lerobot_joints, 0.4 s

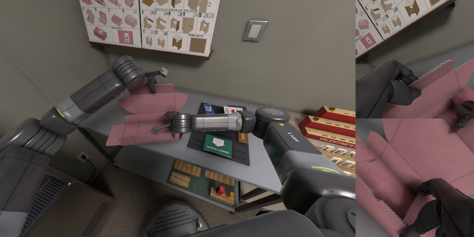R joints 72 33 -88 111 25 -75 76, 505 -66 875, 18 -1 -98, 97 15 17, 96, tips 15 -13 123, 21 104 125, 4 109 125, -12 107 122, -28 104 102. L joints 80 19 -65 92 39 -77 58, 595 -9 1054, 22 -16 -96, -96 16 -25, 0, tips 15 -40 124, 22 -52 124, 5 -52 125, -12 -51 122, -27 -50 108. Torso joints 290. Base. Head -12 44. Camera 92 -17 1381, 67 -15 -73, -21 -98 1
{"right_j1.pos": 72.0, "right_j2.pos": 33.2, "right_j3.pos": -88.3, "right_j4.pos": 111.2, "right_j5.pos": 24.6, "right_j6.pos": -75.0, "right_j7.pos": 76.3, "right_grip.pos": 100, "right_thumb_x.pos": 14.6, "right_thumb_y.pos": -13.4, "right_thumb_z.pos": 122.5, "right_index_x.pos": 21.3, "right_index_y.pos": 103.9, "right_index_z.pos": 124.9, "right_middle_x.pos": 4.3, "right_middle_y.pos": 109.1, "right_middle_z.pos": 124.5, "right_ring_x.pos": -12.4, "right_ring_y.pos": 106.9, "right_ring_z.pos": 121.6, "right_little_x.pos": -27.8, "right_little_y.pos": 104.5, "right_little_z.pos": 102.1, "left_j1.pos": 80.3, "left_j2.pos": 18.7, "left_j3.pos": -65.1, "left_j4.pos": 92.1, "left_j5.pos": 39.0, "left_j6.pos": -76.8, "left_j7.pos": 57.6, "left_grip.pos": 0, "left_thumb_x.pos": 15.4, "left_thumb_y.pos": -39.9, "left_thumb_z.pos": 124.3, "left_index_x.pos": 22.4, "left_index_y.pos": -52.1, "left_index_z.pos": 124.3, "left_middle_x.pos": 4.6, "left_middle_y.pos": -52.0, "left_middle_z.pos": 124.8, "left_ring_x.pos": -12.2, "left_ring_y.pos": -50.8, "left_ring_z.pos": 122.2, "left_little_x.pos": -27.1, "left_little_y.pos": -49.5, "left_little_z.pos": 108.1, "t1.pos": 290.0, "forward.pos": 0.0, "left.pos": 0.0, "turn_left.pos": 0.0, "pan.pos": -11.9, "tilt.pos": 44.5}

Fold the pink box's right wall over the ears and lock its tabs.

{"right_j1.pos": 71.5, "right_j2.pos": 38.9, "right_j3.pos": -87.5, "right_j4.pos": 113.2, "right_j5.pos": 29.1, "right_j6.pos": -64.6, "right_j7.pos": 73.3, "right_grip.pos": 100, "right_thumb_x.pos": 15.3, "right_thumb_y.pos": -11.4, "right_thumb_z.pos": 123.6, "right_index_x.pos": 22.2, "right_index_y.pos": 105.1, "right_index_z.pos": 124.5, "right_middle_x.pos": 5.6, "right_middle_y.pos": 101.6, "right_middle_z.pos": 126.5, "right_ring_x.pos": -12.3, "right_ring_y.pos": 106.5, "right_ring_z.pos": 121.6, "right_little_x.pos": -27.8, "right_little_y.pos": 104.6, "right_little_z.pos": 102.2, "left_j1.pos": 80.1, "left_j2.pos": 18.6, "left_j3.pos": -65.3, "left_j4.pos": 92.1, "left_j5.pos": 39.0, "left_j6.pos": -76.8, "left_j7.pos": 57.8, "left_grip.pos": 0, "left_thumb_x.pos": 20.9, "left_thumb_y.pos": -74.8, "left_thumb_z.pos": 105.3, "left_index_x.pos": 19.3, "left_index_y.pos": -35.5, "left_index_z.pos": 116.2, "left_middle_x.pos": 4.2, "left_middle_y.pos": -43.3, "left_middle_z.pos": 120.1, "left_ring_x.pos": -11.2, "left_ring_y.pos": -44.8, "left_ring_z.pos": 119.4, "left_little_x.pos": -27.1, "left_little_y.pos": -49.6, "left_little_z.pos": 108.1, "t1.pos": 291.4, "forward.pos": 0.2, "left.pos": 0.0, "turn_left.pos": 0.0, "pan.pos": -11.9, "tilt.pos": 44.5}
